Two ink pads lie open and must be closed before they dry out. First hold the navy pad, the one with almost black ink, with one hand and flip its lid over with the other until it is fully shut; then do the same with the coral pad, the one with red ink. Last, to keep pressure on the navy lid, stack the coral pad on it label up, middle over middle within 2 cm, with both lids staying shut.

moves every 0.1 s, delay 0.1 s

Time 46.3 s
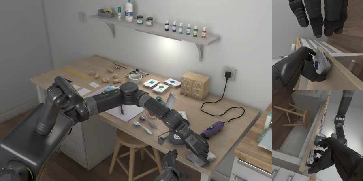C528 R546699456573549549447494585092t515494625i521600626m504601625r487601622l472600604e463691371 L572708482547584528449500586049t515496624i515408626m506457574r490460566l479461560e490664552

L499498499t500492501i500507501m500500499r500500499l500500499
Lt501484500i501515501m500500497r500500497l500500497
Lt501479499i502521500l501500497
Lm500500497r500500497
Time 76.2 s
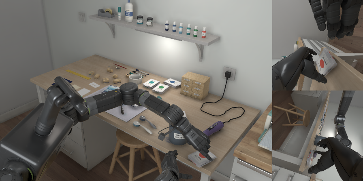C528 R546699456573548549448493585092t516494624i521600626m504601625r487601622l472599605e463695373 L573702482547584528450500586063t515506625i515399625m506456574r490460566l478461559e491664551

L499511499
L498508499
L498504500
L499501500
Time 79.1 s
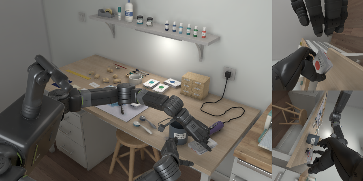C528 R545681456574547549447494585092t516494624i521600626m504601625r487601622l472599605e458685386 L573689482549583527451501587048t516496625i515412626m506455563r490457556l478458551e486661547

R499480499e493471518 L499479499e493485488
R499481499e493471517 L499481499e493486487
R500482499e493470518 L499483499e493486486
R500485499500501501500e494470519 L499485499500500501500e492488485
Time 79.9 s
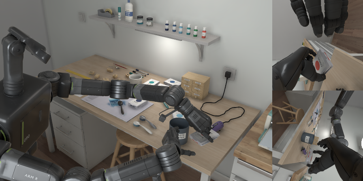C528 R545670456573548549448493585092t516494624i521600626m504601625r487601622l472599605e452662400 L573678481548583527451500587048t516496625i515412626m506455563r490457556l478458551e480651538

R500496498
hold
L497495501500500500500
R498497500 L492494509500499500500
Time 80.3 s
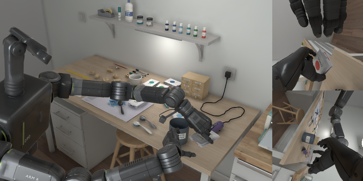C528 R546671456573548549448493585092t516494624i521600626m504601625r487601622l472599605e452663400 L573679481548583527451500587048t516496625i515412626m506455563r490457556l478458551e480652537

L486492519500498500500
L478490530500498500500
L472488537500497500500
L468489542500496501500
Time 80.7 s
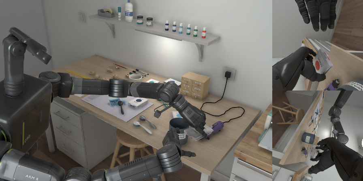C528 R546670456573548549448493585092t516494624i521600626m504601625r487601622l472599605e452663401 L567676491548583528449500586048t516496625i515412626m506455563r490457556l478458551e477653546

L468491543500496501500
L469494543500497500500
L469496544500497500500
L469498543500497501500
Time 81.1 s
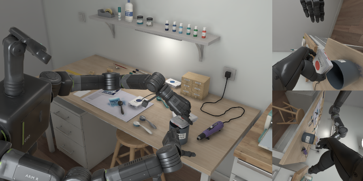C528 R546670456573548549448493585092t516494624i521600626m504601625r487601622l472599605e452663400 L554673509546583530445501583048t516496625i515412626m506455563r490457556l478458551e467653565

L468499544501496501500t499480500
L468500544501496501500
L469501544500496501500
L470503544500496500500
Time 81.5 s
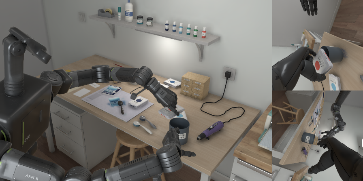C528 R546670456573548549448493585092t516494624i521600626m504601625r487601622l472599605e452663400 L541674528544583533440500580048t515496625i515412626m506455563r490457556l478458551e452650581

L471505544500497500500
L472507545500497500500
L474508545500496500500
L475510545500496501500
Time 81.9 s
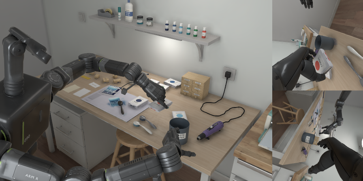C528 R546670456573548549448494585092t516494624i521600626m504601625r487601622l472599605e452663400 L529677548543583535436500577048t515496625i515412626m506455563r490457556l478458551e433639593

L475511545500497501500t501480499
L475512546500497500500e466469505
L475511546500496500500e469472502
L476511545500496500500e473477500
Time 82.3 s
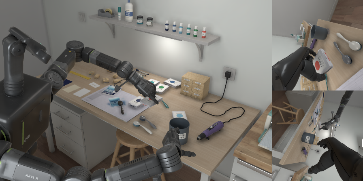C528 R546670456573548549448493585092t516494624i521600626m504601625r487601622l472599605e452663400 L518683569540584537432500573047t515496625i515412626m506455563r490457556l478458551e413622598

L475512545501496501500
L475512544501497500500
L474512544500497500500
L476512541500497500500
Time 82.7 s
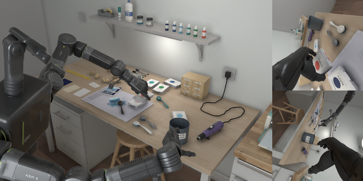C528 R546670456573548549448494585092t516494624i521600626m504601625r487601622l472599605e452663400 L509688587538584539429499570047t515496625i515412626m506455563r490457556l478458551e406615597

L480512534500497500500
L486514523
L492514512
L497509503
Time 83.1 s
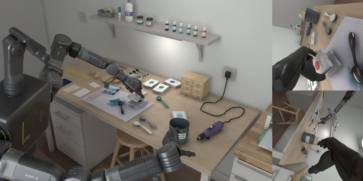C528 R546670456573548549448494585092t516494624i521600626m504601625r487601622l472599605e452663400 L502694600537584540427500568047t515496625i515412626m506455563r490457556l478458551e399616598

hold
L499499499t502480500
hold
hold
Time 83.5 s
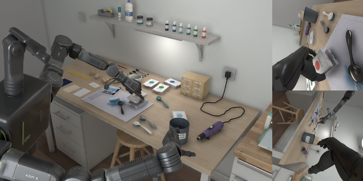C528 R546670456573548549448494585092t516494624i521600626m504601625r487601622l472599605e452663400 L502696600537584540427500568048t516496625i515412626m506455563r490457556l478458551e399617598

L501503499
L503508498
L502509498
L501506499
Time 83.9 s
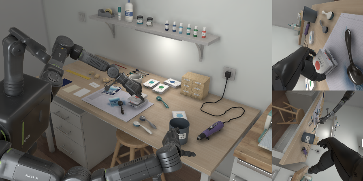C528 R546670456573548549448494585092t516494624i521600626m504601625r487601622l472599605e452663400 L503699600537584540427500568047t516496625i515412626m506455563r490457556l478458551e401618598

L499503499
L499501499
hold
hold
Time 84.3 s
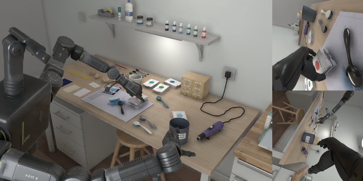C528 R546670456573548549448494585092t516494624i521600626m504601625r487601622l472599605e452663400 L503701600537584540427499568048t515496625i515412626m506455563r490457556l478458551e402619598

L499500499
hold
L499498499
hold
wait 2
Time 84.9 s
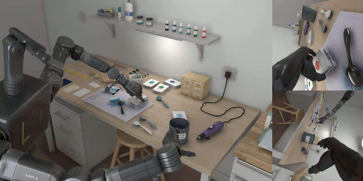C528 R546670456573548549448494585092t516494624i521600626m504601625r487601622l472599605e452663401 L503701600537584540427499568048t515496625i515412626m506455563r490457556l478458551e402619598

L499498499
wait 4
Lt501489500i501511500
Lt500499500i500501500
Lt500501500i500499500
Lt500501500i500499500
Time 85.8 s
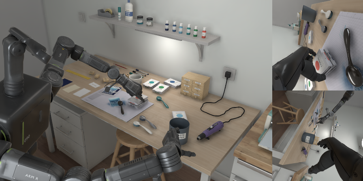C528 R546670456573548549448494585092t516494624i521600626m504601625r487601622l472599605e452663400 L503700600537584540427499568050t516498625i515411626m506455563r490457556l478458551e402619598

Lt500501500i500499500
Lt500502500i500498500
Lt500506500i500493500m500501504r500502502l500501501
Li500493500m500501506r500502506l501502505
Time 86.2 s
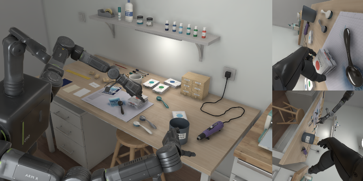C528 R546670456573548549448494585092t516494624i521600626m504601625r487601622l472599605e452663400 L503700600537584540427500568053t515500625i515408626m506455563r490457556l478458551e402619598

Lt500503500m500500506r500500505l500501503
Lm500500506r500500503l501501505
L499493498m500500505r500500502
L498482497m500500504r500500502l501501503
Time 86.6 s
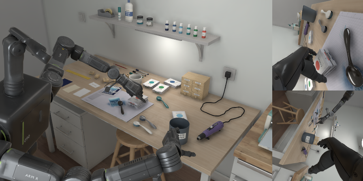C528 R546670456573548549448494585092t516494624i521600626m504601625r487601622l472599605e452663400 L503700600537584540427500568060t515505625i515402626m506456572r490459562l479460557e402619598

L495468495r500500502l500501502
L491455491r500500502
L488451487r500500502l500500501
L488454486
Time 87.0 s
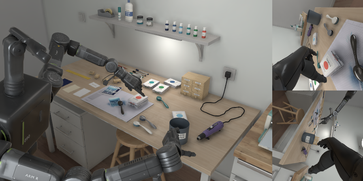C528 R546670456573548549448494585092t516494624i521600626m504601625r487601622l472599605e452663400 L501686598537584540427500568060t515505625i515402626m506456574r490459564l478461559e397614597

L489463487r500501501
L492473491r500501501
L495483494
L497491496
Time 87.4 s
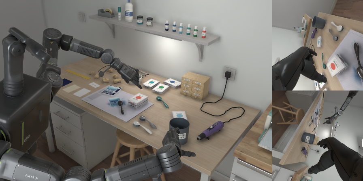C528 R546670456573548549448494585092t516494624i521600626m504601625r487601622l472599605e452663400 L497672593537584541427499568060t515505625i515402626m506456574r490460566l478461559e389607594

hold
L499498500
hold
hold
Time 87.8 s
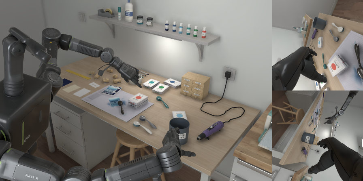C528 R546670456573548549448494585092t516494624i521600626m504601625r487601622l472599605e452663401 L496671593537584540427500568060t515505625i515402626m506456574r490460566l478461559e388606594

hold
hold
hold
hold
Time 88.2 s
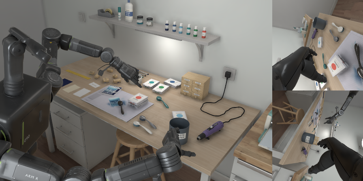C528 R546670456573548549448494585092t516494624i521600626m504601625r487601622l472599605e452663401 L496671593537584540427500568060t515505625i515402626m506456574r490460566l478461559e388606594

hold
hold
hold
hold
